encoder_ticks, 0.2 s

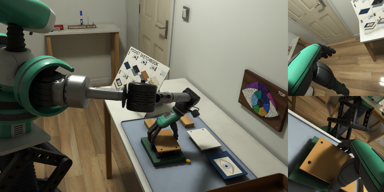R joints 96 52 -111 61 -58 101 39, 458 -388 62, -5 -4 -100, -84 54 2, 96, tips 4 -9 122, 23 105 122, 3 105 122, -15 104 118, -30 108 100. L joints 7 75 50 113 83 -104 12, 383 457 387, 0 0 -100, -100 0 0, 96, tips 15 12 123, 21 -106 124, 4 -106 125, -13 -107 122, -28 -104 102. Torso joints 227. Base. Camera -329 -978 771, 66 60 -45, 69 -72 3
3135,2639,791,2737,1384,3201,2491,96,4,-9,122,23,105,122,3,105,122,-15,104,118,-30,108,100,2123,2902,2616,3335,2994,868,2183,96,15,12,123,21,-106,124,4,-106,125,-13,-107,122,-28,-104,102,227,0,0,2048

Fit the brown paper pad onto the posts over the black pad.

3128,2637,790,2733,1383,3195,2487,84,4,0,124,23,102,123,3,102,122,-15,100,119,-30,109,99,2123,2902,2616,3336,2994,868,2183,96,15,12,123,21,-106,124,4,-106,125,-13,-107,122,-28,-104,102,227,0,0,2048
